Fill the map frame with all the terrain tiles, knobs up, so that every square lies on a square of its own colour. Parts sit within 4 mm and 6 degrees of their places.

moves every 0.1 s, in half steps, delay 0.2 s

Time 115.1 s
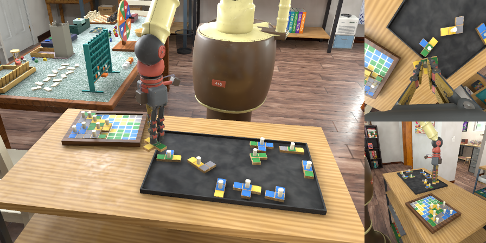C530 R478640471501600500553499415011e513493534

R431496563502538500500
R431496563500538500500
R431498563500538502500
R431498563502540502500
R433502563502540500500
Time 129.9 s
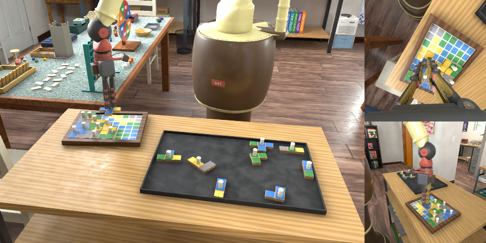C530 R433644532501600500548500412011e485489566

R502532502500508500500
R502534502500506500500
R502526500
R502518498
R502512498
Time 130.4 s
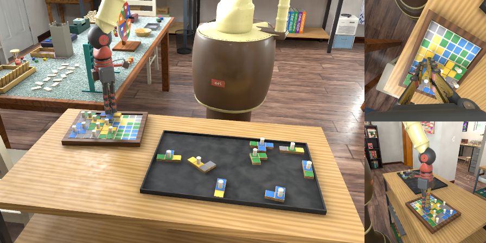C530 R433652532502600501544500410011e482495564

R502506500
R502502500
R502500502
hold
hold
R504498500500500500513
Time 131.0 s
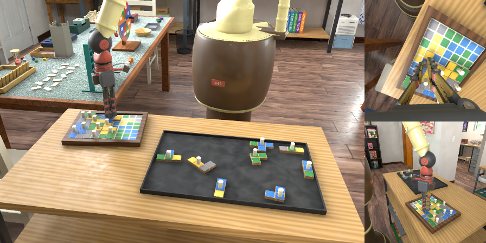C530 R433654532501600501544500410011e481497564

hold
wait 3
R502498502
hold
hold
R502492500
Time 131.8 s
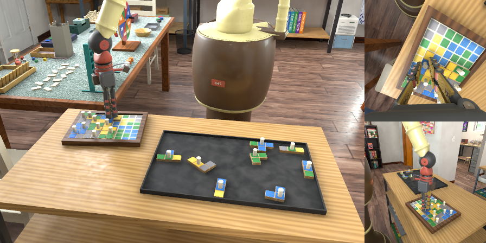C530 R433654532502600501544500410024e481497564

R504482500
R504470498
R508458495500498502500
R519456483500496500504
R541464463500492500500
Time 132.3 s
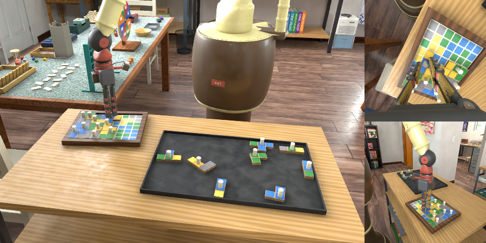C530 R433650532501600500544500410024e483493564

R561478443500490500500
R576490430500488500500
R580494422500486500500
R583496420500484500500
R582496422498486500500
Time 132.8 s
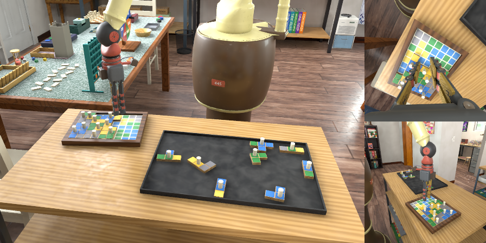C530 R447644518501600501551500414028e494488556

R582496422498486498500
R582496422498486498500
R581496420498486500500
R581496420498486500500
R581496420498486498500
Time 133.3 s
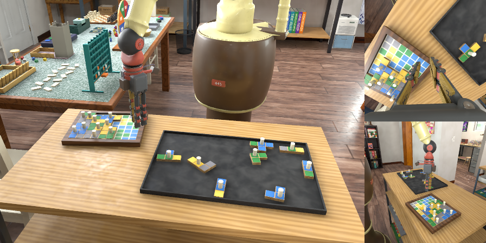C530 R468645497501600501562500422028e507488543

R582498422498486498500
R582498422500486500500
R580496422498486500500
R580496422498486498500
R578496422498486498500
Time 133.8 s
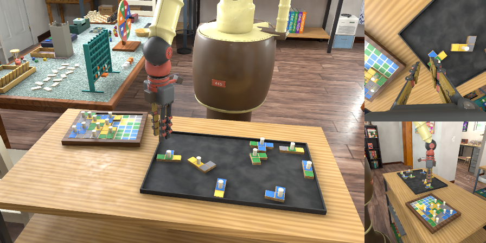C530 R490645475500600501572501431028e520492532

R578496422498486500500
R578498424498486500500
R578500422498486498500
R578504424498486498500
R576512428498486500500
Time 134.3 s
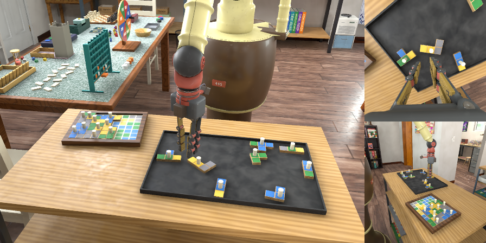C530 R509645456500600501580501440028e531496524

R570514433498486500500
R554514448498488498500
R537510461498492498500
R522506480
R511500491498498500500
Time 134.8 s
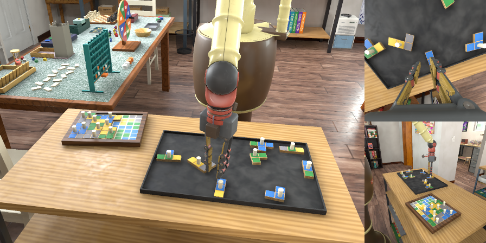C530 R529649436500600501587501451028e543509513

R504496498
hold
hold
hold
hold
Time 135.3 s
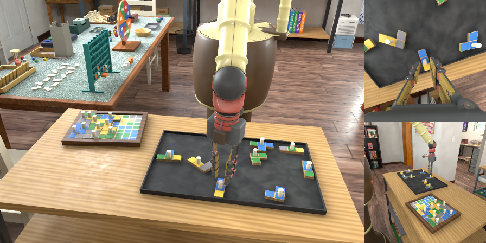C530 R532650434500600501588500452028e544510513

hold
R498496504
R496496506
hold
R498496504
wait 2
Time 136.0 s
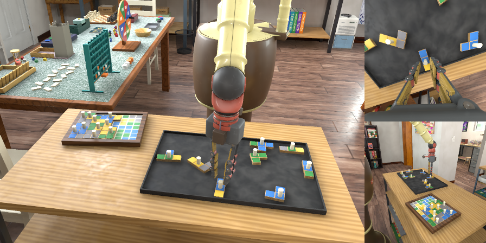C530 R531650434500600501588500452028e543510513

R500510502
R500524502
R500528502500502500500
R498520502
R498510504
hold
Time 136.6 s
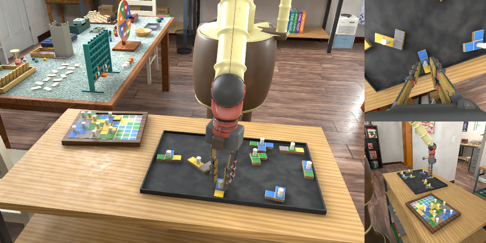C530 R531655434500600501587500451028e543514511

hold
R500494502500500500472
hold
R500496502
hold
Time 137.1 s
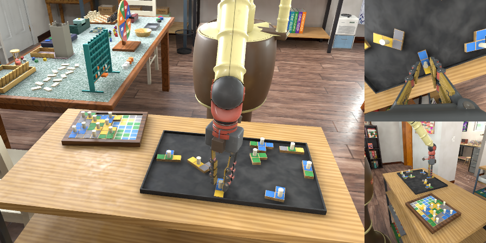C530 R531656434500600501587500451028e543515511

hold
hold
hold
hold
hold
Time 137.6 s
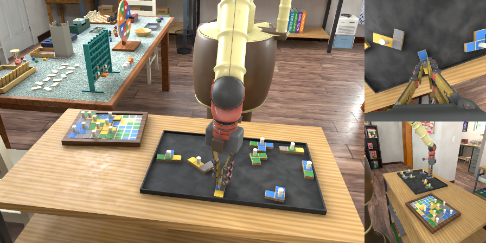C530 R531656434500600501587500451012e543515511

hold
hold
hold
R500480504
R500462504
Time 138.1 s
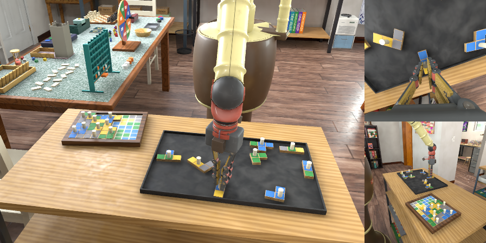C530 R531656434500600501587500451011e543515511

R498440504
R495430508500496500500
R482438521500488500500
R465458539500480500500
R441478560502470498500
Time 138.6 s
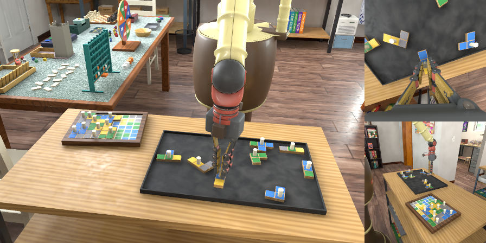C530 R531644435500600500588500453011e544506514

R426488574502464500500
R419496584500462500500
R419496586500462500500
R419496586502460500500
R419496584502460502500
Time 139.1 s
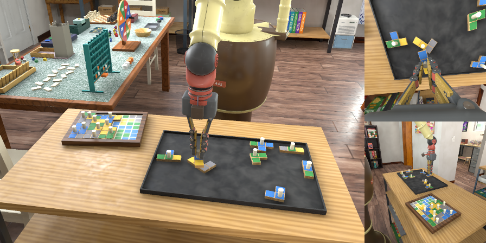C530 R511640454501600500599499485011e532494525

R417498584500460502500
R419498586502460502500
R419496586502462502500
R417496584502462502500
R417498584500460500500
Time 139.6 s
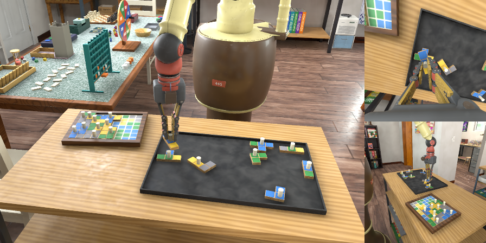C530 R489640476500600500598500522011e519488535

R419496584500460500500
R419496584502460502500
R419498584502460502500
R419496584502460502500
R419496584500462502500
